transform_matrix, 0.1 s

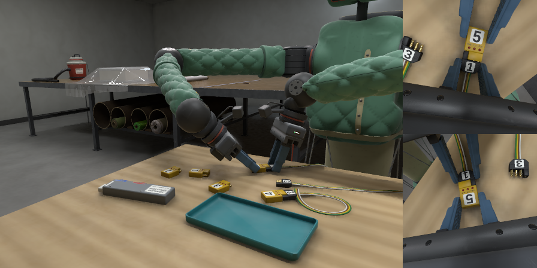R 692 -96 19, -51 54 -67, 72 69 0, 31. L 650 -52 16, 21 -23 -95, -73 -69 0, 31. Camera 1352 276 288, -75 -62 -24, -63 77 -2
right matrix: -0.462 0.725 -0.511 0.692 0.486 0.689 0.537 -0.096 0.742 0.000 -0.671 0.019; gripper: 0.031
left matrix: 0.652 -0.728 0.212 0.650 -0.691 -0.686 -0.227 -0.052 0.311 0.002 -0.950 0.016; gripper: 0.031

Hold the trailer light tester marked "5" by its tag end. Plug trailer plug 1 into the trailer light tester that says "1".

right matrix: -0.471 0.723 -0.506 0.696 0.491 0.691 0.531 -0.100 0.733 0.002 -0.680 0.019; gripper: 0.000
left matrix: 0.660 -0.722 0.207 0.646 -0.689 -0.692 -0.214 -0.048 0.298 -0.001 -0.955 0.016; gripper: 0.001
